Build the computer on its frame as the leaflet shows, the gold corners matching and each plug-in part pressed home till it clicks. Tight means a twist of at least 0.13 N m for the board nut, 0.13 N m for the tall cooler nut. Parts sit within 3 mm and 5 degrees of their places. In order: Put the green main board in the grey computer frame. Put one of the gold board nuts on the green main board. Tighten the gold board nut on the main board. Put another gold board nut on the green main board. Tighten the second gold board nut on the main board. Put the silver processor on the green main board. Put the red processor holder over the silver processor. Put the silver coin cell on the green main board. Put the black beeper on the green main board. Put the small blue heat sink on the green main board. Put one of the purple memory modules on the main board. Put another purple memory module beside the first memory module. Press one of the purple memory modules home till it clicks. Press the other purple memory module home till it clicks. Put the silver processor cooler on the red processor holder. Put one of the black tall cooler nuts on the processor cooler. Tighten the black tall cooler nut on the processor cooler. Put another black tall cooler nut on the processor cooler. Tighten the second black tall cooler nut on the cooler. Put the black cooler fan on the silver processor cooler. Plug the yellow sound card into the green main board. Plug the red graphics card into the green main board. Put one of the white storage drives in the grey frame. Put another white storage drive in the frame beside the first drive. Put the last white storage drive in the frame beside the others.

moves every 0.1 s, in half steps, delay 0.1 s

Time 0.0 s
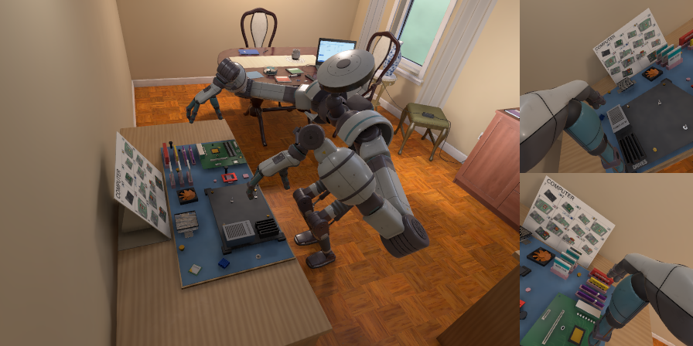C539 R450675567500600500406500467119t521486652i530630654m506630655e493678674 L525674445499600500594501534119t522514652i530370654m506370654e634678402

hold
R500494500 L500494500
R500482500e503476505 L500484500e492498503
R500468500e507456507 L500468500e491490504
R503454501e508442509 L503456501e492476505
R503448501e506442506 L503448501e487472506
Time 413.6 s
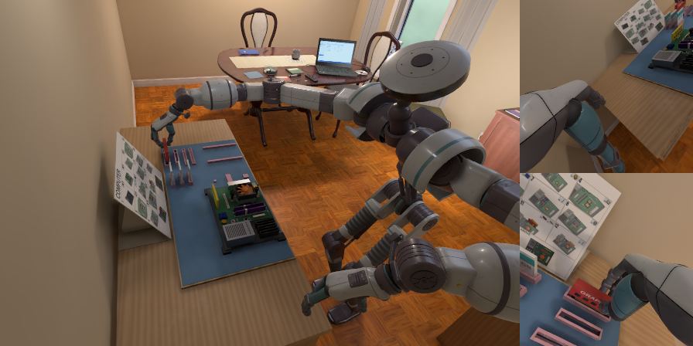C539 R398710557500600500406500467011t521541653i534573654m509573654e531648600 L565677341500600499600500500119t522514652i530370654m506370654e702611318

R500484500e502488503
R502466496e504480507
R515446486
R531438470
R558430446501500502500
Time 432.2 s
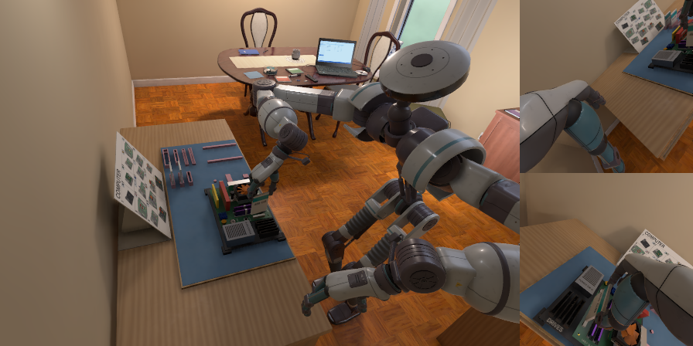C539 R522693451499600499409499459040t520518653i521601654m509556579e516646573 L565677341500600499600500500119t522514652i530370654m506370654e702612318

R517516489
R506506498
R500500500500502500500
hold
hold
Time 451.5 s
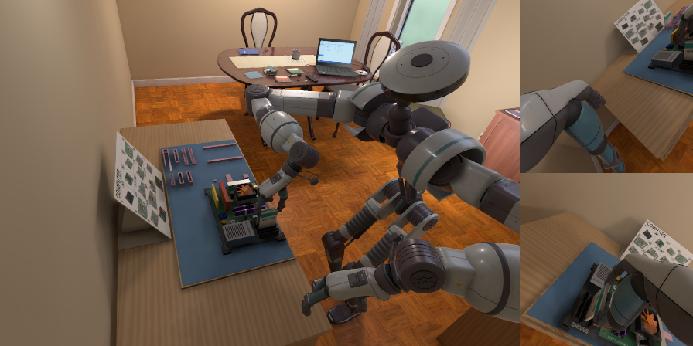C539 R527700443501600500405501468040t523518653i527601655m509556578e511643561 L565676341500600499600500500119t522514652i530370654m506370654e702611318

R500514500
R500514500
R500514500
R500514500t506553482
R499514498e500500500
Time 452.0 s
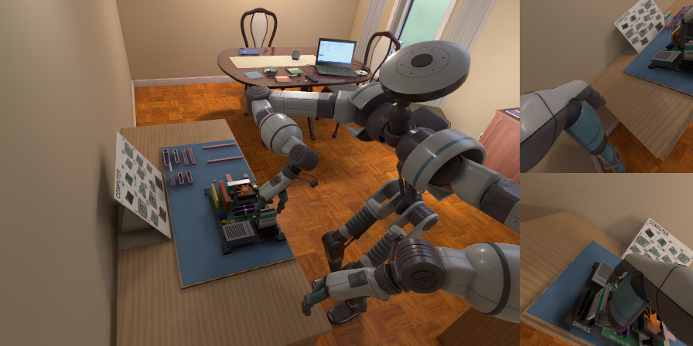C539 R527703443501600500405501467039t522519653i524602655m509556578e512646561 L565677341500600499600500500119t522514652i530370654m506370654e702611318

R499514498
R500514500
R498514501
R498518501
R498522501
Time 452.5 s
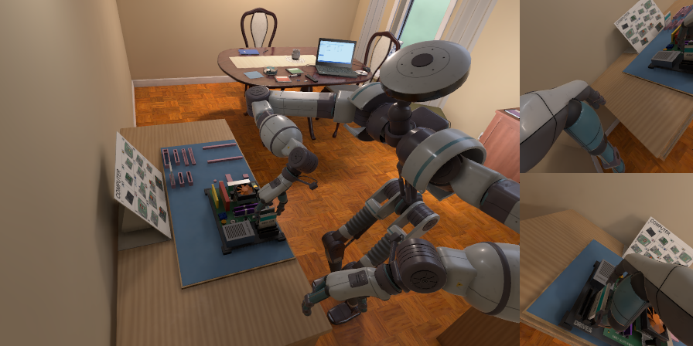C539 R527705443501600500406501467039t522519653i523602655m509556578e512646561 L565676341500600499600500500119t522514652i530370654m506370654e702611318

R497522499
hold
hold
R497514499
R497508499500500500500
R497502499
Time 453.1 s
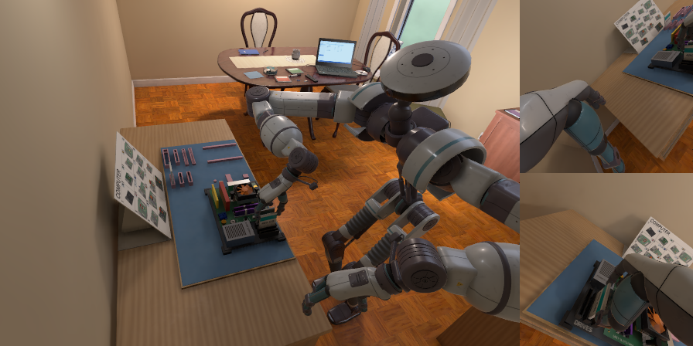C539 R528705443501600499406500467039t522519653i523602654m509556578e512646561 L565677341500600499600500500119t522514652i530370654m506370654e702611318

R497496499
R496494498
R498492497t505554482
hold
R497492499
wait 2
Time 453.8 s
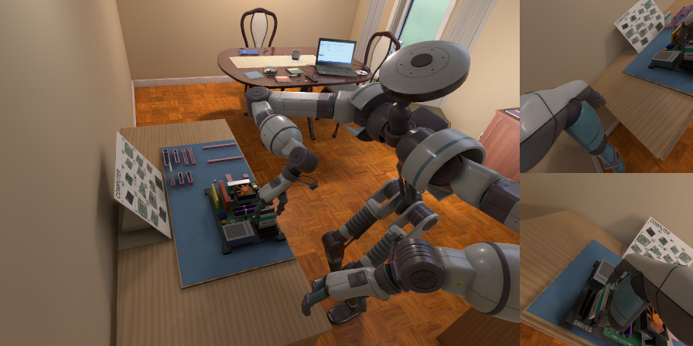C539 R527705443501600500406501467040t522518653i523601655m509556578e512646561 L565676341500600499600500500119t522514652i530370654m506370654e702611318

Rt503542489i504456490
Rt501515498i501485499
Rt501500500i500501500
Rt501500500
R499494498t500501500i500501500
Rt499501500i500501500
Rt500500499i501503500
Rt500496499i500507500m500499504
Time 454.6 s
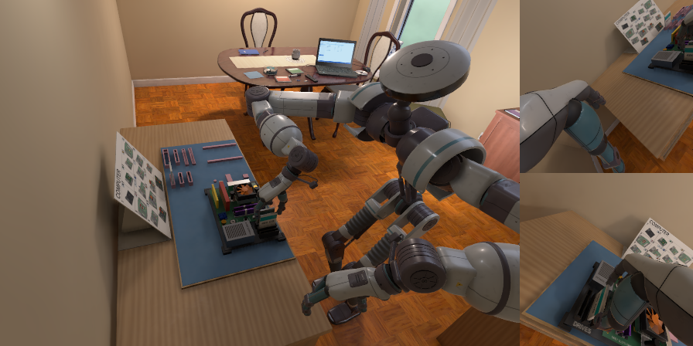C539 R527704443500600499406500467045t522514653i523604655m509556578e512646561 L565676341500600499600500500119t522514652i530370654m506370654e702611318

Rt500490499i499509500m500499507
Rt500489500i498508500m500500507
Rt499494501i498504500m500500508
Rt500500501i499500500m500500507
Rm500499506
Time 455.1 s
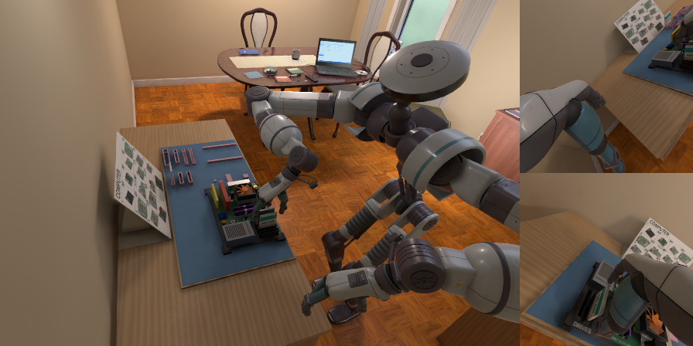C539 R527704443501600499406500467060t521504653i522614655m509555588e512646561 L565677341500600499600500500119t522514652i530370654m506370654e702611318

R500494500i500497500
R500486500t500501500m500500502
R500474500i500497500e497480499
R498466501500498500500e498474504
R487460509500494500500e503468519
